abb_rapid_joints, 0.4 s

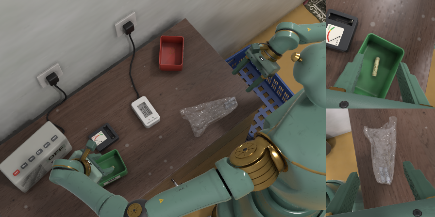R joints 35 39 -56 125 -137 71 -41, 347 -17 902, 6 72 -69, 100 -8 0, 66. L joints 50 75 -63 64 -85 92 -136, 409 511 868, 4 -55 -83, -100 -8 1, 51. Torso joints 338. Camera -104 618 2502, 31 -21 -93, -61 -79 -2
T_ROB_R: MoveAbsJ [35.4,38.9,-56.2,125.0,-137.4,70.5,-40.8], vmax, fine, tool0;
T_ROB_R: g_MoveTo 66.5;
T_ROB_L: MoveAbsJ [50.5,74.8,-63.5,64.1,-85.2,91.6,-135.8], vmax, fine, tool0;
T_ROB_L: g_MoveTo 51.2;
Set_torso [338.4];

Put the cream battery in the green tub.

T_ROB_R: MoveAbsJ [35.9,38.6,-56.5,125.0,-137.8,71.2,-40.5], vmax, fine, tool0;
T_ROB_L: MoveAbsJ [48.4,83.9,-60.6,70.4,-75.0,92.8,-132.6], vmax, fine, tool0;
T_ROB_L: g_MoveTo 55.0;
